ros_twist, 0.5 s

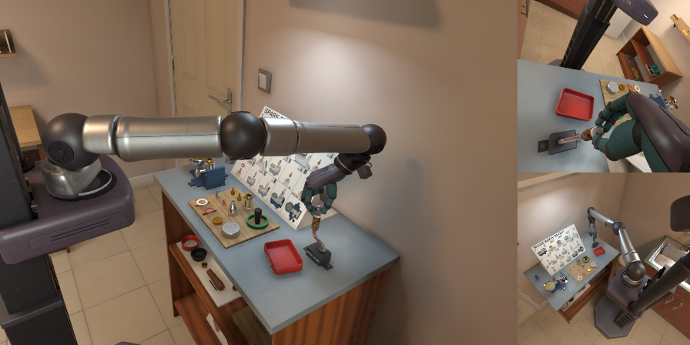R 592 -230 156, 5 -3 -100, -77 63 -6, 13, tips 17 32 124, 24 61 125, 6 60 125, -10 43 56, -22 42 51. Base. Camera -29 -757 713, 53 69 -49, 81 -58 6

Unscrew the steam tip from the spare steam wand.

twist: {linear: {x: 0.000, y: 0.000, z: 0.000}, angular: {x: 0.00, y: 0.00, z: 0.01}}
gripper: {position: 0.027}
thumb: {thumb_x: -0.004, thumb_y: -0.013, thumb_z: 0.000}
index: {index_x: 0.001, index_y: 0.015, index_z: 0.000}
middle: {middle_x: 0.000, middle_y: 0.015, middle_z: 0.000}
ring: {ring_x: 0.001, ring_y: -0.005, ring_z: 0.016}
little: {little_x: 0.001, little_y: -0.005, little_z: 0.013}
cmd_vel: {linear: {x: 0.000, y: 0.000}, angular: {z: 0.000}}
